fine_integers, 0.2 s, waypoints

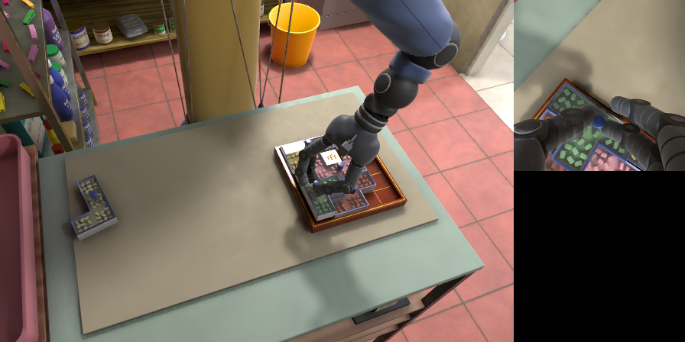R 757 -34 93, 6 -47 -88, -85 -48 20, 11, tips 0 -16 175, 15 23 178, -15 13 174. Base. Camera 1166 -351 828, -53 23 -81, 34 94 4
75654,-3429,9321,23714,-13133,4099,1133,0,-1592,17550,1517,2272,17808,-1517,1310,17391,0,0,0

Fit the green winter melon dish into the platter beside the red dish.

75567,-3622,8892,23733,-13174,4188,0,0,-802,17231,1517,2291,17812,-1517,72,16833,1,2,1
